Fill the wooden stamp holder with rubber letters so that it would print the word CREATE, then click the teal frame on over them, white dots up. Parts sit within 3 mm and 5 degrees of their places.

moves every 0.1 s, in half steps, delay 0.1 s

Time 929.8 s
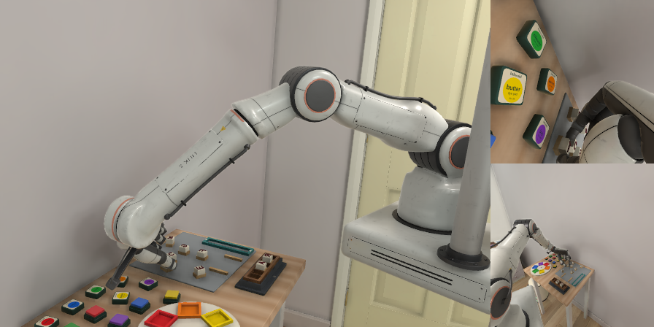C514 R455625484549569554426500567012t521542676i522590678m509562604r486557593l470556584e531516453

hold
hold
Rt500503500i500497500
Rt500505500i500495500
Rt500505500i500495500
Rt499504500i500494500
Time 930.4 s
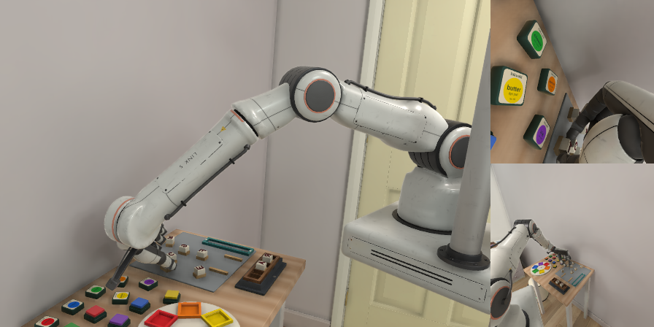C514 R455625484548569554426499567009t522545677i522589678m509562605r486557594l469555585e531516453

Rt500504500i501494500
Rt500504500i500497500
Rt500503499i500497499m500500499r500500499l501501499
Rt501506498i501493498m500500496r500500496l501501497
Rt501507497i501492497m500499495l501501496
Rt501509498i502491498m500500495r500500496l501501496
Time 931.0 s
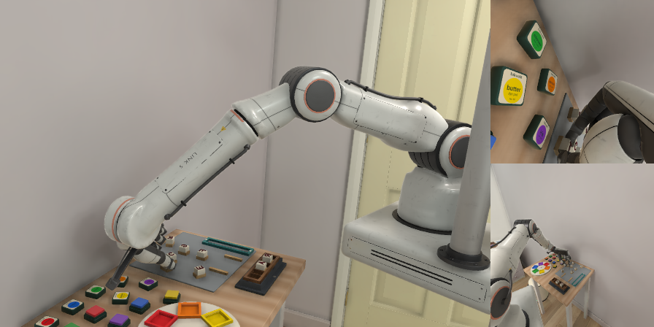C514 R454625484548569554426499567005t521547677i522585679m509562604r486557593l470556584e531516453

Ri501492498m500500495r500500496l501501496
Rm500500496r500500496
Rt501508498m500500496r500501496l500501497
Rm500500496r500501496l500501497
R503490499
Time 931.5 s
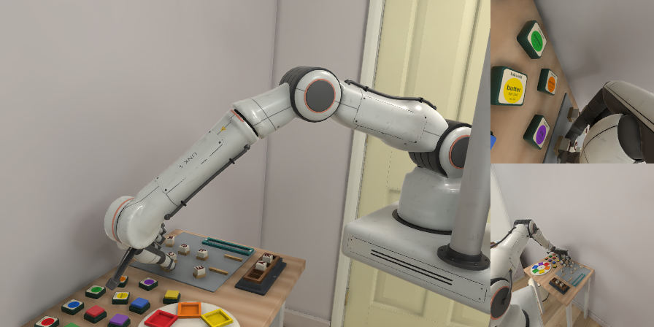C514 R454625484548569554426499567005t521547677i522585679m509562597r486557586l470557578e531516453

R503478499m500500496r499501496l500501497
R502468501
R504464500m500501496r499501497l500501497
R512464500500498500500
R520466498500496500500m500501497r500502499
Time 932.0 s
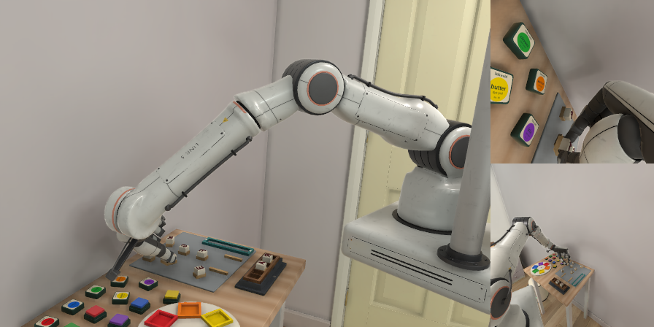C514 R455619484548569554426499567005t521547677i522585679m509563591r486559581l469559573e533512454

R536470494500492500500
R555474491500490500500
R574482489500488500500
R589490488501488498500
R597494486501490498500
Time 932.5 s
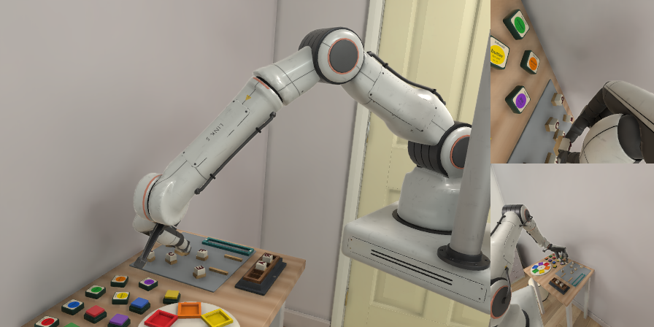C514 R466612482543569558420499560006t521547677i522585679m509564589r486560580l469559572e541496453

R594496487501490498500
R596498488501488498500
R596500488501490498500
R597500486499490497500
R592502488499490497500
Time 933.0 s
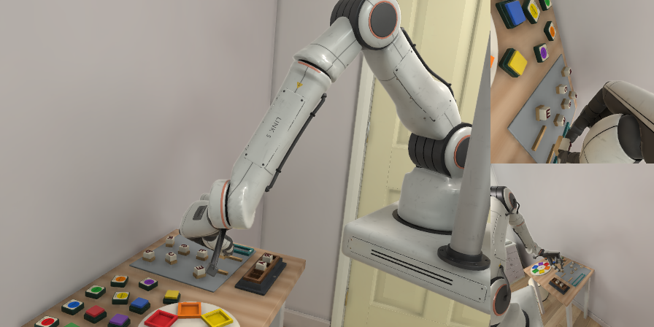C514 R492612479536569563414498550006t521547677i522585679m509564589r486560580l469559572e555481450

R578504491500490500500
R562508491500490500500
R542512493499494497500
R524512498499498497500
R512516500
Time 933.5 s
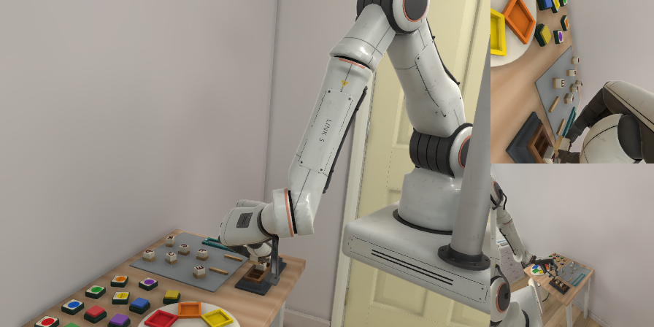C514 R510614476529569566409498541006t521547677i522585679m509564589r486560580l469559572e564474447

R504516500
R500514500
R499510502
R501506503500498500500
hold
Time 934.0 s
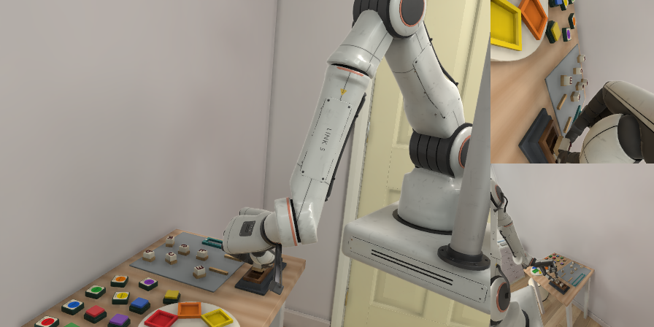C514 R512618476529569566409499541006t521547677i522585679m509564589r486560580l469559572e562477446

hold
hold
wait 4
R499502502
R499504502
R501506503
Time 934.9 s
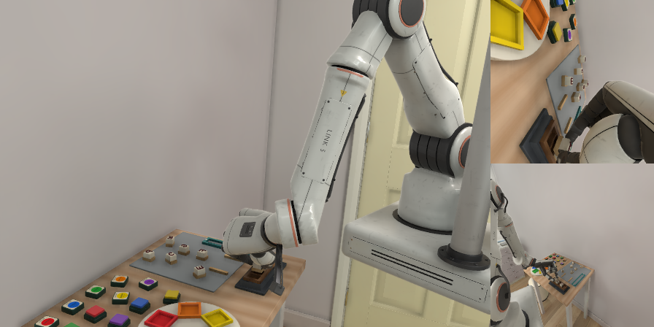C514 R511618476529569567408499540006t521547677i522585679m509564589r486560580l469559572e561477445

R502508501
R502510501
R502510501
R501508503
R502504501
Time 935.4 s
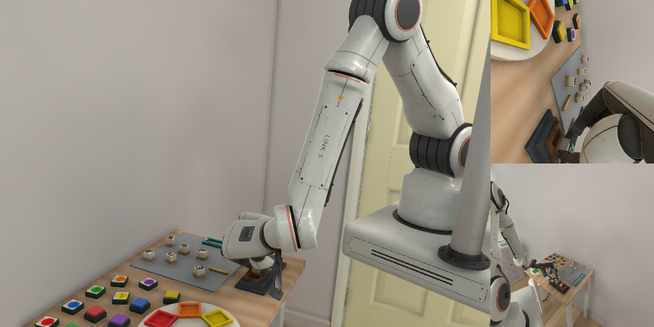C514 R511621476529569567408499540006t521547677i522584679m509564589r486560580l469559572e560479444

hold
hold
R501502503t501506498i501494498r500501499
Rt500502499i500498499
R502500501t500499500i500501500r500499500
R502498501t500499500i500502500r500499500
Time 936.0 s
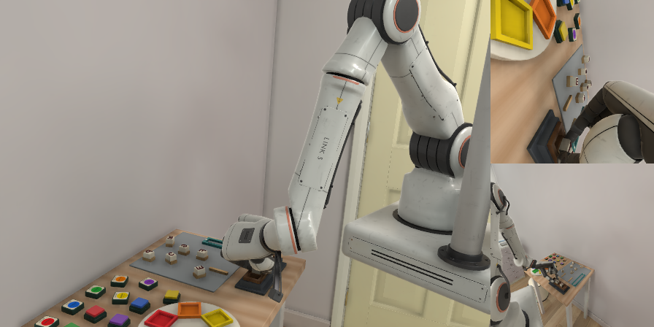C514 R511622476529569567408499540007t521546677i522585678m509564589r486561579l469559572e559479444

R502496501t500498500i499502500
R501492503t500498500i499503500
R502484501t500495500i499506500m500499503r500500502l500499502
R499476502500502500500t500490500i499511500r500499505
R493472503500504500500t501490500i500511500m500500508l500499506
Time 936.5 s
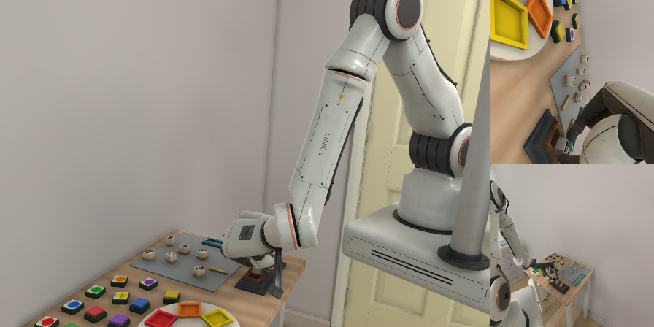C514 R511619476529569567408499540014t521541677i521590678m509563590r486560581l469559573e560478445

R484474507500506500500t500494500m500499506r500498509l502496506
R467478513500510500500t500498500m499499510l501498507
R449484518500512500500m499499507r500499506l501499506
R429490525500514500500m499500507
R416494531500516500500r500500503
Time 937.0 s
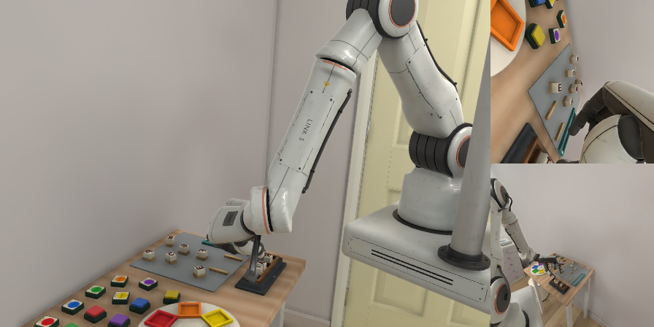C514 R502614479535569564412500548026t521533677i522600679m509561602r486557591l470556583e560477449

R409498531500516500500m500501503l500500501
R410498532502514501500
R411498531501514503500
R409498531501514503500
R409500531501512503500
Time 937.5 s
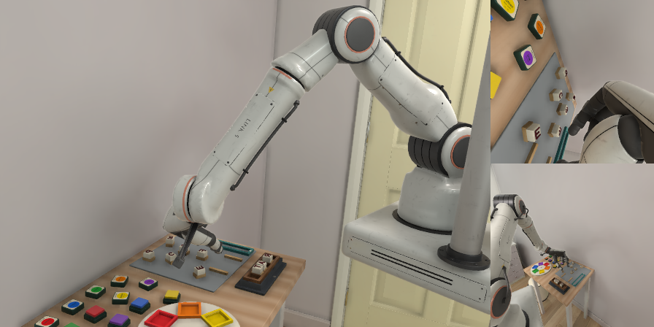C514 R478613487545569557421500562026t521533677i522601679m509562605r486557594l469556584e546488454

R411502531501512503500
R426508525501514503500
R444512520501514503500
R461510514501508503500
R479508508501504503500
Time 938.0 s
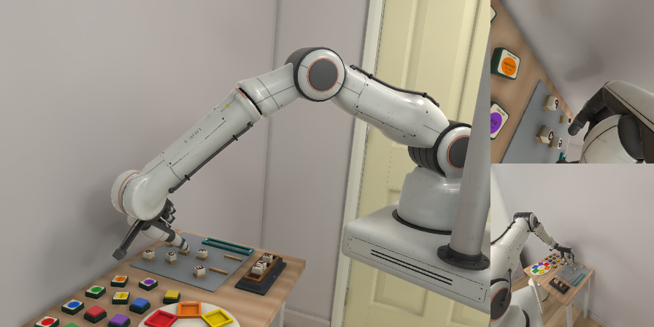C514 R458615494553568550431500572026t521533677i522601679m509562605r486557594l469556584e533507459

R492504502
hold
hold
hold
hold
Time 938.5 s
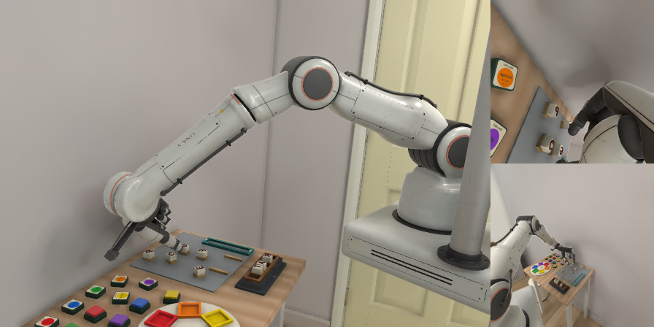C514 R455616495553569550432499573026t521533677i522601679m509562605r486557594l469556584e531511459

hold
R504496498
hold
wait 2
R502502501t500505500i499493500
R502508501
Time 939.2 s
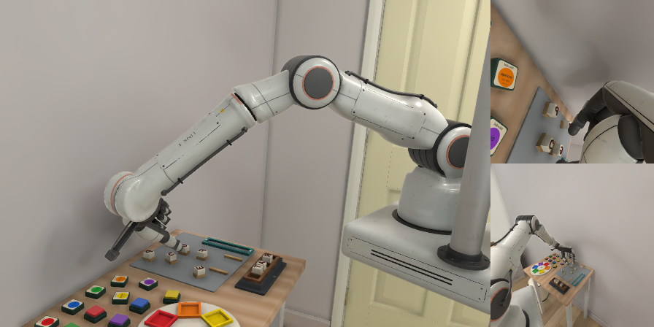C514 R456616494552569550431499573026t521533677i522601679m509562605r486557594l469556584e532511459

R503516502t500505500i500493499
R504520500t500502500i500496499
R504520500t501506499i501492498m500500498r499500498l501500499
R503520499t500501500i500499500m500500501r499500500l501500500
R502518501t500504499i500496499m500500499r500500499l500500499
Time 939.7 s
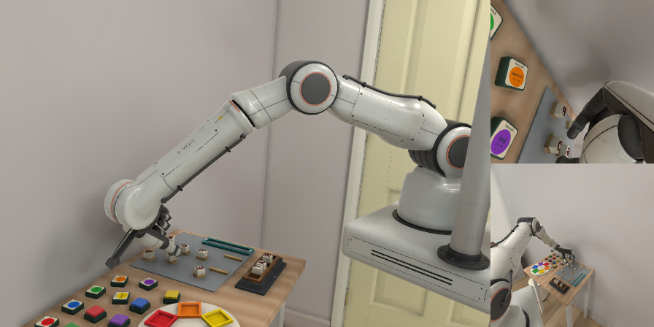C514 R456621495553569550431499573015t522540677i522591678m509562605r486557593l470556584e531514459

R502516501t499499501i499503501m500500501r500500501l500500501
R502510501
R503506499i500503501m499500501
Rt500499500
hold
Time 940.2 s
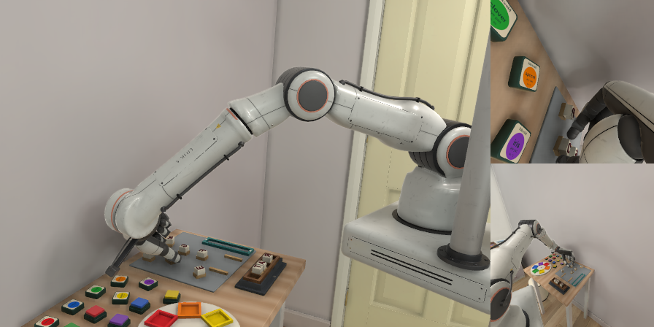C514 R456625495552569550431499573015t521541677i522592678m509562605r486557594l470556585e530517459

hold
Rt500506500i501495500
hold
Rt500506500i501494500m499500500
Rt500506500i500494500
Rt500505500i500494500
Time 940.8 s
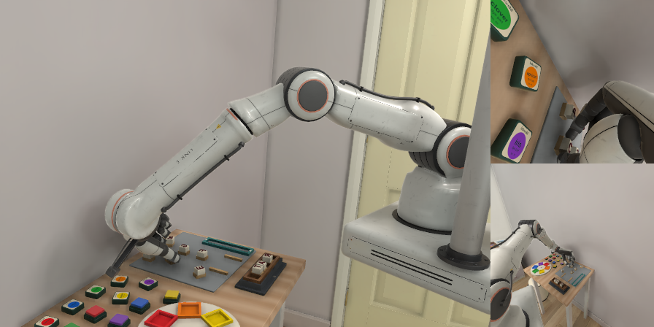C514 R456625495552569550431499573007t521546677i523588678m508562605r486557594l470556585e530517459

Rt500502499i500497499
Rt501506498i501494498m501500498r500500498l501500498
Rt501508497i501493497m501500495r500500496l501501496
Rr500500496
Rt501509498i500492498m501500495r500500496l501501496
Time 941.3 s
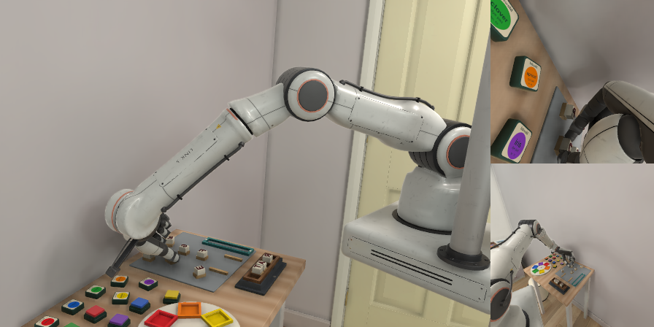C514 R456625495552569550431499573005t521547677i524585678m508562603r486557592l470556583e530517459

Rm501500496r500500496l501501497
Rm500500496r500501496l501501497
Rm500500496r500501496l500501497
R502492501m500500496r500501496l500500497
R502484501m500500496r500501496l500501497
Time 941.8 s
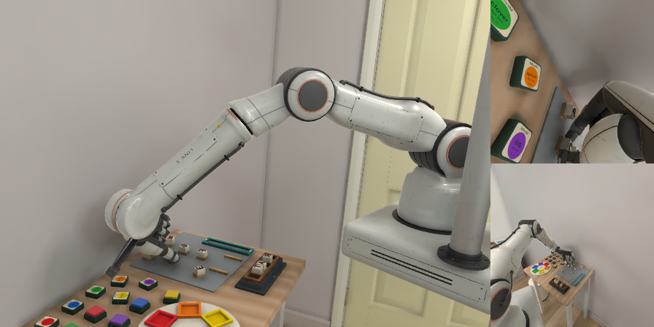C514 R456625495552569550431499573005t521548677i523585679m509562596r486558586l470558577e530517459

R502474501m500500496r500501496l500501497
R503466499m500500496l500501497
R504462500500498500500m500501497r499502498
R505464499500492500500
R508470498497484501500
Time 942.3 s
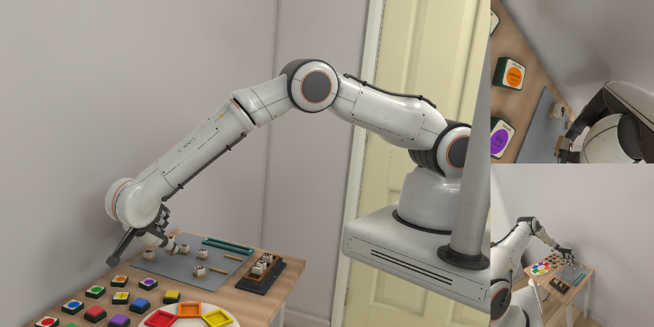C514 R456618495552569551431499572005t521548677i523585679m509563590r486559580l469559573e531511459

R511472497495472504500
R514476499494466506500
R519484500495464504500
R520492498493462503500
R522496499493462503500
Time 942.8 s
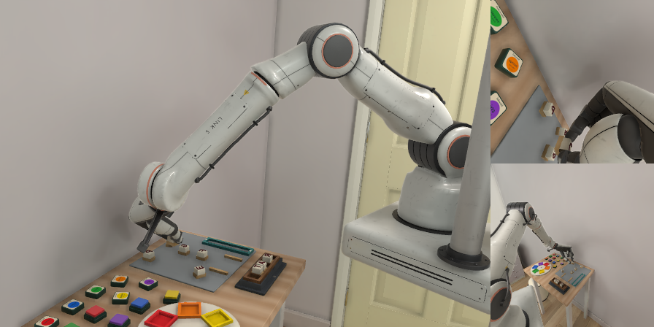C514 R457612495536572560415499552005t521548677i523585679m509563590r486560580l469559572e540494460

R519496500495472504500
R511498502496488502500
hold
hold
R503498499
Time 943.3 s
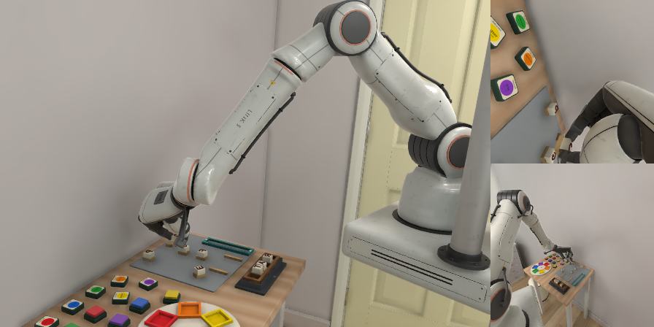C514 R460612495522574563406499533005t521548677i523585679m509563590r486560580l469559572e547485462

R509498501499492502500
R518496501496476502500
R527496502495466501500
R531496503495462501500
R533498504493462500500
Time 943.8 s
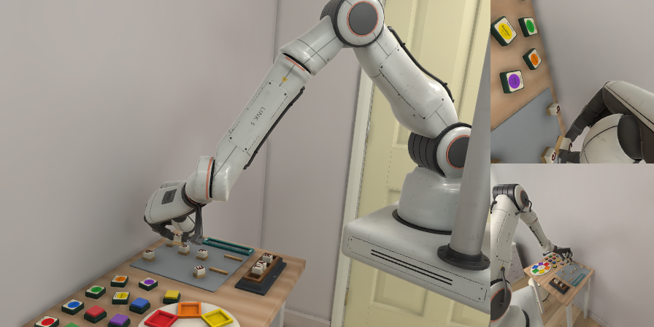C514 R462612495511576564402499519005t521548677i523585679m509563590r486560580l469559572e551479464

R533498504493462500500
R535498505493464500500
R537500504493464500500
R538500507496466500500
R535498507496468500500t500508497i501491497m500501499r500501499
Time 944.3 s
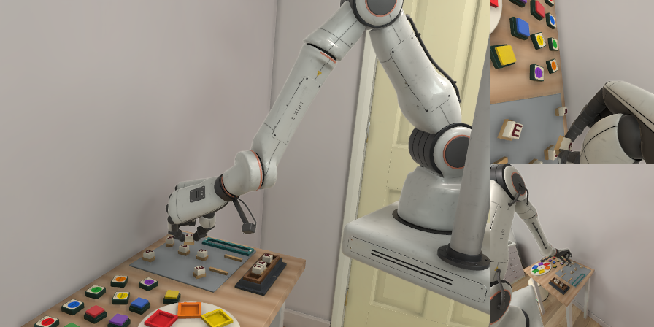C514 R469612495488579561402499483005t521548677i523585679m509563590r486560580l469559572e562470472

R534498506494466499500
R535498505494466499500
R535500507497468498500
R534500506497468498500
R534498506496466500500
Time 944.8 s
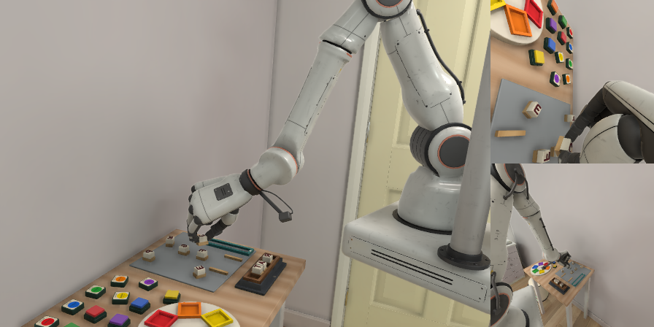C514 R478612496471580553412499453006t520547676i523584678m509564589r486561579l469559572e569465479

R535498507496464500500
R535498507497464498500
R537500508498464499500
R538500507498462499500
R537500508498462499500
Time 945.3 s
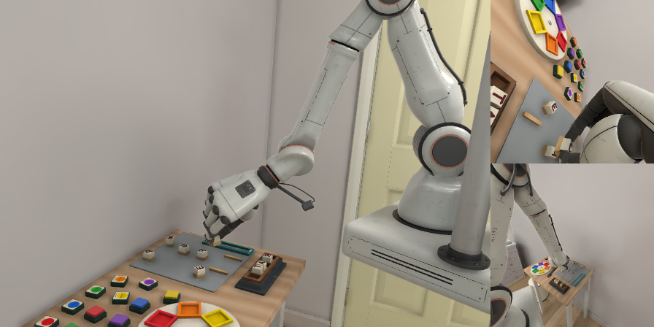C514 R486612497456581540433500426006t520547676i523584678m509564589r486561579l469559572e575463488

R534498509498462499500
R534500509498462499500
R534500509500462500500
R535500507499462502500
R535500507499462502500
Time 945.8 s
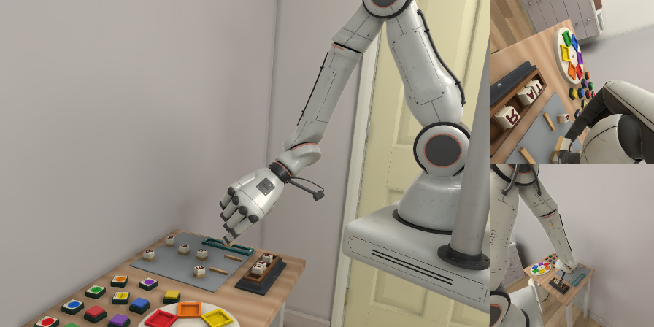C514 R496612498445580522464500407006t520547676i523584678m509564589r486561579l469559572e577463496

R534500509500462500500
R534500509500462500500
R533500508499462502500
R533500508499462502500
R532500510501462503500
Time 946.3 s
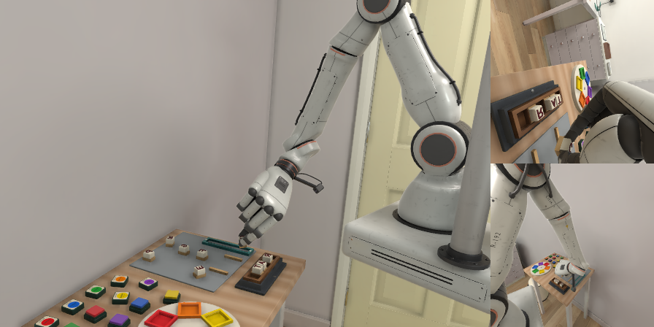C514 R505612499439579501499500400006t520547676i523584678m509564589r486561579l469559572e577466504

R533500508501462503500
R531500507498464503500
R528500508498462503500
R523500509498462503500
R521500508498462503500
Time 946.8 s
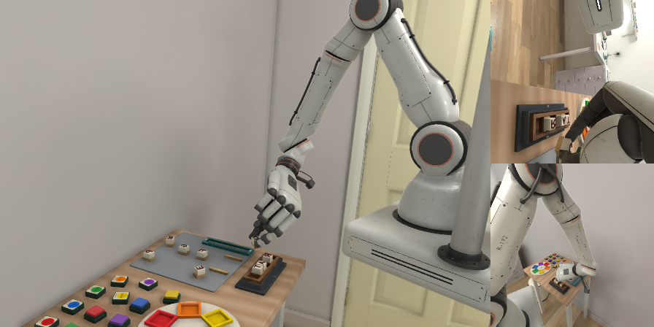C514 R514612500440577479534501406006t520547676i523584678m509564589r486561579l469559572e575469510

R519500507497462505500
R517500506497462505500
R515500507497462505500
R513500506497462505500
R511500504496462502500
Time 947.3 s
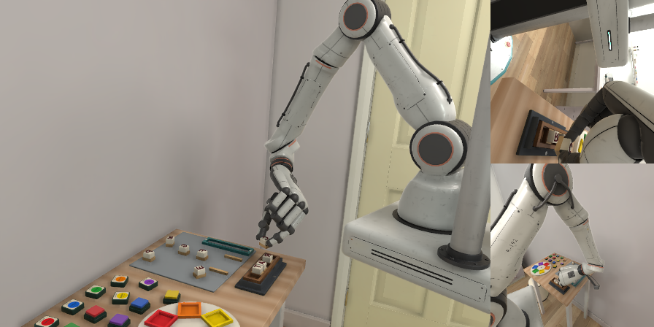C514 R520612500448573456565501424006t520547676i523584678m509564589r486561579l469559572e570475515

R507502504496464502500
R505504503495464504500
R503508502495464504500
R501512503496470502500
R502512501497480501500
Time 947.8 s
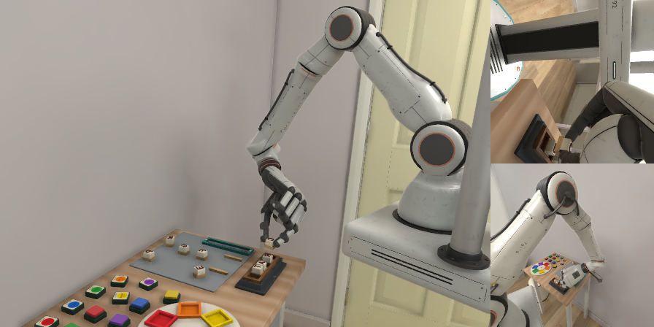C514 R522614501465569437588501452006t520547676i523584678m509564589r486561579l469559572e562481516

R503512499499490502500
R502516501499496502500
R503514499
R503512499
R503506499
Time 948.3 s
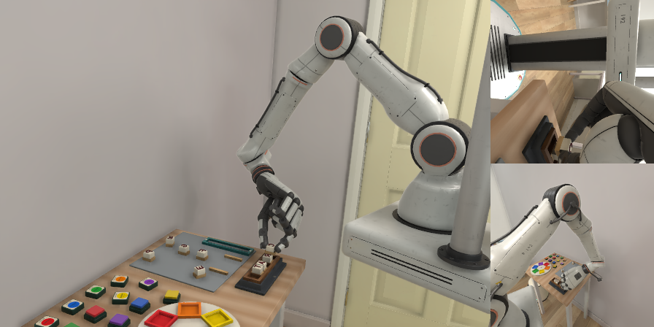C514 R523618501471568432592500461006t520547676i523584678m509564589r486561579l469559572e558486518

hold
hold
R502500501501502498500
R502504501
R503506499499502497500
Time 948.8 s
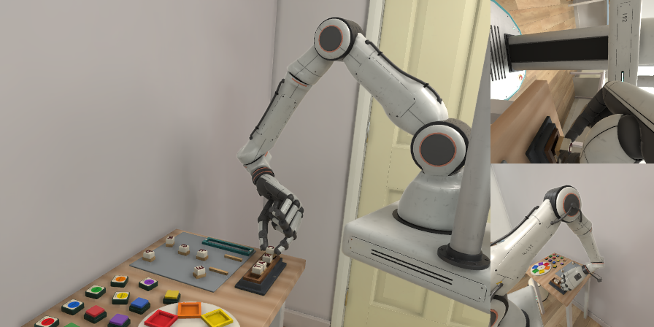C514 R523619501471568433592500460006t520547676i523584678m509564589r486561579l469559572e557487518

R503508499
R500510500
R503510499
R503508499
R503504499
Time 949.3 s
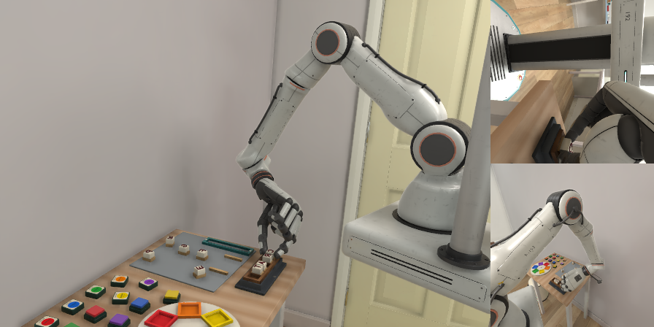C514 R523622501471568433592499460006t520547676i522584678m509564589r486561579l469559572e556489519

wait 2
R501504498t501504499i501496499
R501506498t500501500i500500501
R501504498t500499500i500501500
Rt500499500i500502500
R502502497t500498500i500503500
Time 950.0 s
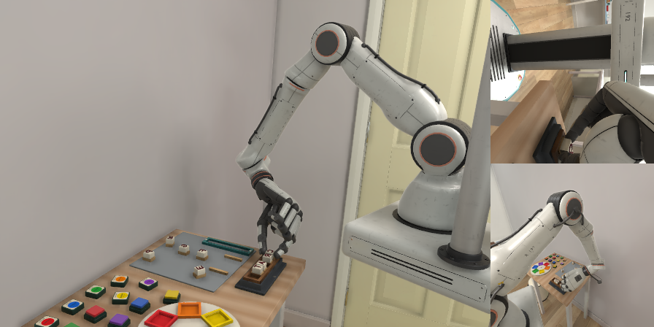C514 R523622501471568433591498460008t520545677i522585678m509564589r486561579l469559572e556490520

R504496498t500497500i499504500
R504486498t500491500i499511500m500498506r500500504l501498504
R501476498t501490500i499514500m500499506r500498505l500498505
R495470501502504501500i500510500m500498511r500497510l501498508
R488472504500512500500i500504500m500500506l501498506
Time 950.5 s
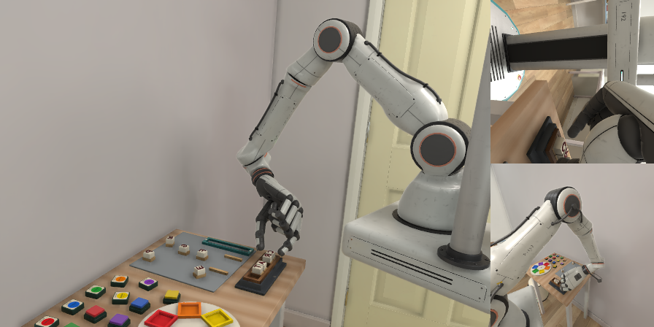C514 R522618501471569433591499459023t520536677i521598678m509563594r486559584l469557576e557488518

R476478509499524502500m499501505r500500505l500500504
R462482512499532502500m499500503r500500503l500500502
R444486515499536502500m500500503r500500503l501500503
R433492518499536502500m500500503l501500502
R427498521499538502500m500500503r500499502l501500502
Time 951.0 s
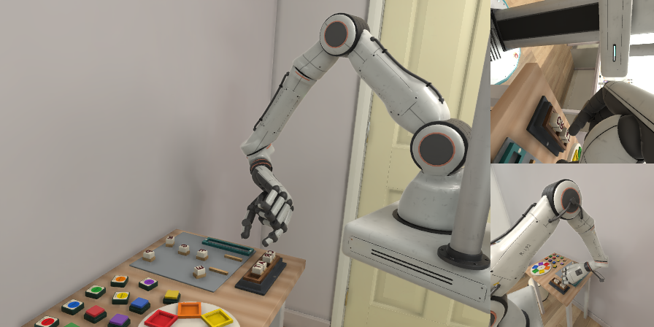C514 R510613504454569443577499437026t521534677i521600678m509562602r486558592l470556583e561484519

R424498522499538502500m500500503
R425498520500536504500
R423500519500536504500
R423500519501538503500
R423498519501538503500
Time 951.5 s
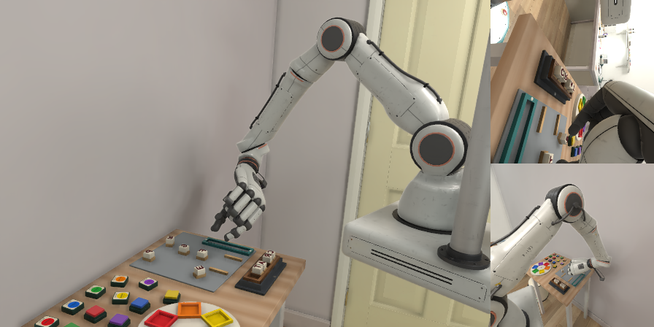C514 R488613511437568462551499414026t521534677i521600678m509562605r486557594l470556584e559487521

R423498519501538503500
R423498519501538503500
R420498520501538503500
R424500517501538503500
R438506514501538503500
